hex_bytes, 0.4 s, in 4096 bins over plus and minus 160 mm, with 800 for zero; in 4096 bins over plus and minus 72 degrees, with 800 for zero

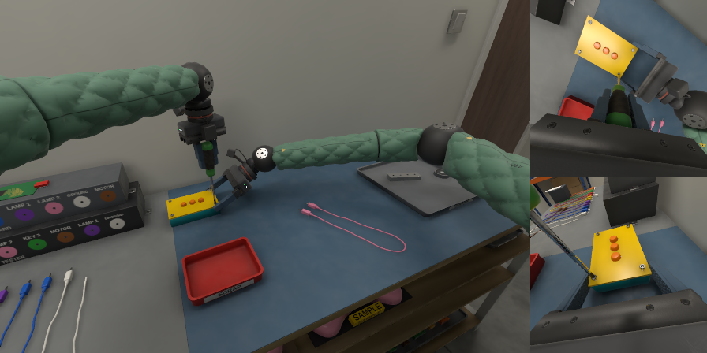R -183 454 646, -81 47 -35, -39 0 92, 100. L -169 304 606, 0 100 0, 77 0 64, 29. Base. Camera 487, -2 51 86, 100 4 0

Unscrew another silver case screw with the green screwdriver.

8008008008008008003428058257FF7F87FD2BAE7B800800800
